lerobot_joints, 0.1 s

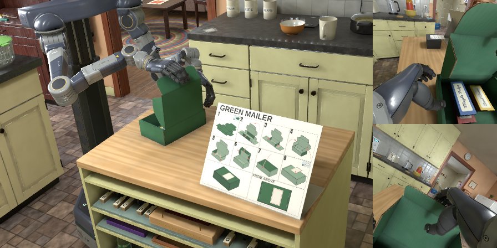R joints 22 67 -76 94 4 -61 71, 635 6 228, 58 21 -79, 79 7 60, 65, tips 15 6 124, 21 87 125, 4 85 126, -12 86 122, -28 90 109. L joints 27 25 -28 94 31 -67 35, 582 131 84, 16 -64 -75, -96 -26 2, 69, tips 16 -5 125, 21 -89 125, 4 -89 125, -13 -89 122, -28 -90 109. Torso joints 600. Base. Camera 1872 -1029 885, -68 57 -46, 68 73 -9
{"right_j1.pos": 21.9, "right_j2.pos": 66.9, "right_j3.pos": -76.0, "right_j4.pos": 93.9, "right_j5.pos": 4.4, "right_j6.pos": -61.0, "right_j7.pos": 70.6, "right_grip.pos": 68, "right_thumb_x.pos": 14.9, "right_thumb_y.pos": 6.0, "right_thumb_z.pos": 123.9, "right_index_x.pos": 21.0, "right_index_y.pos": 87.2, "right_index_z.pos": 125.5, "right_middle_x.pos": 4.2, "right_middle_y.pos": 84.7, "right_middle_z.pos": 125.6, "right_ring_x.pos": -12.3, "right_ring_y.pos": 86.0, "right_ring_z.pos": 122.5, "right_little_x.pos": -28.3, "right_little_y.pos": 90.4, "right_little_z.pos": 108.7, "left_j1.pos": 27.1, "left_j2.pos": 25.5, "left_j3.pos": -28.4, "left_j4.pos": 94.2, "left_j5.pos": 31.4, "left_j6.pos": -67.0, "left_j7.pos": 35.3, "left_grip.pos": 72, "left_thumb_x.pos": 15.7, "left_thumb_y.pos": -4.9, "left_thumb_z.pos": 124.7, "left_index_x.pos": 20.6, "left_index_y.pos": -88.7, "left_index_z.pos": 124.8, "left_middle_x.pos": 4.4, "left_middle_y.pos": -88.7, "left_middle_z.pos": 125.0, "left_ring_x.pos": -12.6, "left_ring_y.pos": -89.0, "left_ring_z.pos": 121.7, "left_little_x.pos": -27.6, "left_little_y.pos": -90.1, "left_little_z.pos": 108.9, "t1.pos": 600.5, "forward.pos": 0.0, "left.pos": 0.0, "turn_left.pos": 0.0}

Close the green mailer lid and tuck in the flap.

{"right_j1.pos": 16.4, "right_j2.pos": 74.5, "right_j3.pos": -74.5, "right_j4.pos": 88.6, "right_j5.pos": 18.8, "right_j6.pos": -73.4, "right_j7.pos": 63.9, "right_grip.pos": 85, "right_thumb_x.pos": 14.6, "right_thumb_y.pos": -1.1, "right_thumb_z.pos": 123.7, "right_index_x.pos": 20.4, "right_index_y.pos": 94.3, "right_index_z.pos": 125.2, "right_middle_x.pos": 3.7, "right_middle_y.pos": 94.8, "right_middle_z.pos": 125.4, "right_ring_x.pos": -12.0, "right_ring_y.pos": 94.6, "right_ring_z.pos": 121.6, "right_little_x.pos": -27.8, "right_little_y.pos": 96.0, "right_little_z.pos": 106.5, "left_j1.pos": 27.2, "left_j2.pos": 24.0, "left_j3.pos": -28.8, "left_j4.pos": 93.6, "left_j5.pos": 30.7, "left_j6.pos": -65.1, "left_j7.pos": 33.6, "left_grip.pos": 69, "left_thumb_x.pos": -2.8, "left_thumb_y.pos": -7.1, "left_thumb_z.pos": 122.2, "left_index_x.pos": 20.9, "left_index_y.pos": -89.4, "left_index_z.pos": 124.7, "left_middle_x.pos": 3.8, "left_middle_y.pos": -89.2, "left_middle_z.pos": 124.7, "left_ring_x.pos": -12.6, "left_ring_y.pos": -89.1, "left_ring_z.pos": 121.7, "left_little_x.pos": -28.0, "left_little_y.pos": -91.3, "left_little_z.pos": 108.9, "t1.pos": 601.2, "forward.pos": -0.1, "left.pos": 0.0, "turn_left.pos": 0.0}
